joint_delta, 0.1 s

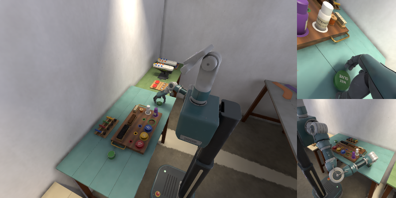R joints 156 141 -146 97 70 -67 -44, 361 -469 827, 0 0 -100, 94 34 0, 70, tips 15 5 124, 23 89 125, 6 90 125, -10 40 66, -21 39 59. Torso joints 753. Base. Camera 84 564 1754, 28 -71 -64, -92 -39 3

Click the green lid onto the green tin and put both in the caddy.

R515519502488486492482499t500500500i500500500m500499500r500500500l500500500 B500500500
